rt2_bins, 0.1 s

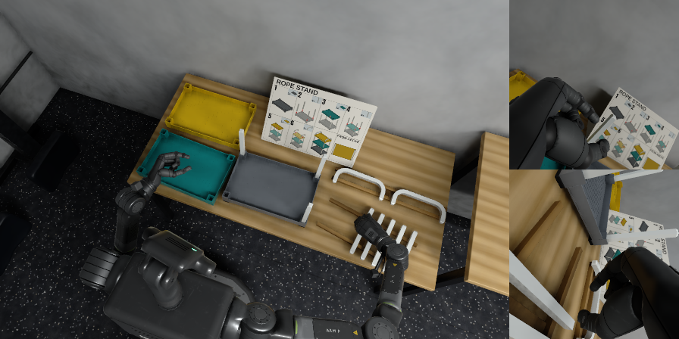R 551 -496 91, 63 -6 -77, 22 97 10, 16, tips 15 25 124, 15 69 125, 7 43 74, -10 40 66, -21 39 59. L 473 171 319, 53 -82 -22, -85 -51 -13, 13, tips 15 -27 124, 15 -66 126, 6 -44 75, -10 -40 66, -22 -39 60. Base. Camera 53 -228 1437, 39 14 -91, 33 -94 0

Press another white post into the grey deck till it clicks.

0 128 127 124 123 130 130 215 128 128 128 128 128 128 128 128 128 128 128 128 128 128 128 128 128 128 128 128 128 220 128 128 128 128 128 128 128 128 128 128 128 128 128 128 128 128 128 128
